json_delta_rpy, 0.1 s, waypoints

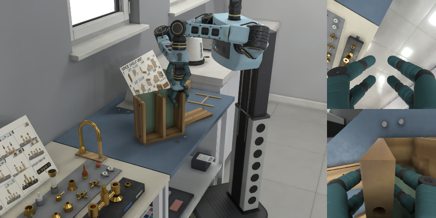R 326 -45 996, 0 0 -100, 99 16 0, 26, tips 19 -21 131, 19 21 131, -19 21 131, -19 -21 131. L 471 327 1271, 9 18 -98, -96 28 -3, 18, tips 19 17 131, 19 -17 131, -19 -17 131, -19 17 131. Base. Camera 1009 1744 1869, -29 -86 -43, -95 32 0

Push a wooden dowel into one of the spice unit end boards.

{"right": {"position": {"x": -0.9, "y": -0.7, "z": -21.2}, "rotation": {"roll": 0.3, "pitch": 0.3, "yaw": 0.0}, "index": {"index_x": 0.0, "index_y": 0.1, "index_z": 0.0}, "middle": {"middle_x": 0.0, "middle_y": 0.1, "middle_z": 0.0}, "ring": {"ring_x": 0.0, "ring_y": -0.1, "ring_z": -0.1}}, "left": {"position": {"x": 1.9, "y": 0.1, "z": -0.8}, "rotation": {"roll": 0.2, "pitch": 0.0, "yaw": -0.3}, "grip": 0.15, "thumb": {"thumb_x": 0.0, "thumb_y": -0.7, "thumb_z": 0.2}, "middle": {"middle_x": 0.0, "middle_y": 0.1, "middle_z": 0.3}, "ring": {"ring_x": 0.0, "ring_y": -0.2, "ring_z": 0.2}}, "base": {"forward": 0.1, "left": -0.2, "turn_left": 0.0}}
